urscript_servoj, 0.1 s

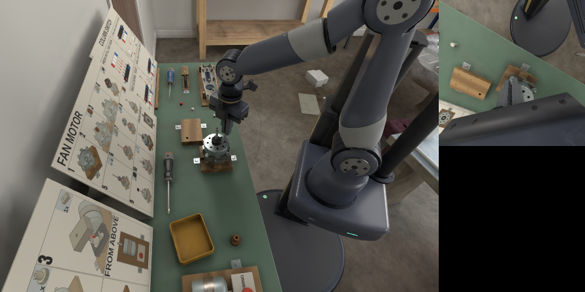R joints 91 20 102 0 59 105, 53 -363 106, 0 0 -100, 28 96 0, 5. Torso joints 442. Base. Camera 592 -210 652, -63 -20 -75, -36 93 5
servoj([1.5885, 0.3405, 1.7816, -0.0012, 1.0232, 1.8357])
rq_move(244)
set_torso([0.442])
set_base([0.000, 0.000, 0.0000])

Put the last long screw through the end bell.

servoj([1.5893, 0.3505, 1.7879, -0.0012, 1.0061, 1.8350])
rq_move(254)
